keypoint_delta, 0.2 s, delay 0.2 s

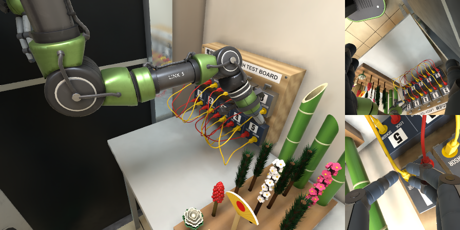R 276 348 524, 59 67 45, -22 -40 89, 12, tips 0 -14 145, 12 14 146, -12 16 147. L -343 147 573, 21 97 9, 21 -14 97, 126, tips 0 75 145, 12 -74 147, -12 -74 147. Base. Camera 1370, 0 56 83, 100 0 0

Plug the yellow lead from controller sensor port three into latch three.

R500502500498496509503503492t500506500i500493500m500499499 L500500500 B500500500
